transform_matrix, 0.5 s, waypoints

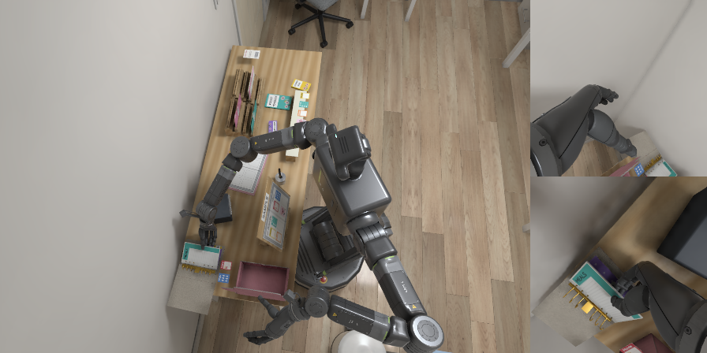R 615 -74 47, 39 77 -51, -8 -52 -85, 4, tips 15 37 123, 21 57 125, 6 55 125, -13 53 122, -28 53 109. L 464 325 465, 62 -54 -58, -64 -77 2, 96, tips 15 12 123, 21 -106 124, 4 -106 125, -13 -107 122, -28 -104 102. Base. Camera 385 420 1705, -8 -40 -91, -94 33 -6
right matrix: 0.918 -0.084 0.389 0.615 -0.374 -0.517 0.770 -0.074 0.136 -0.852 -0.505 0.047; gripper: 0.004; thumb: 0.015 0.037 0.123; index: 0.021 0.057 0.125; middle: 0.006 0.055 0.125; ring: -0.013 0.053 0.122; little: -0.028 0.053 0.109
left matrix: 0.455 -0.642 0.616 0.464 -0.356 -0.766 -0.536 0.325 0.816 0.025 -0.577 0.465; gripper: 0.096; thumb: 0.015 0.012 0.123; index: 0.021 -0.106 0.124; middle: 0.004 -0.106 0.125; ring: -0.013 -0.107 0.122; little: -0.028 -0.104 0.102
base: 0.000 0.000 0.000

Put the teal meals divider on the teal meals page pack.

right matrix: 0.911 -0.122 0.393 0.615 -0.395 -0.533 0.749 -0.074 0.118 -0.837 -0.534 0.046; gripper: 0.018; thumb: 0.015 0.030 0.124; index: 0.021 0.064 0.125; middle: 0.004 0.064 0.125; ring: -0.012 0.064 0.122; little: -0.027 0.066 0.109
left matrix: 0.455 -0.642 0.617 0.465 -0.356 -0.766 -0.535 0.325 0.816 0.024 -0.577 0.465
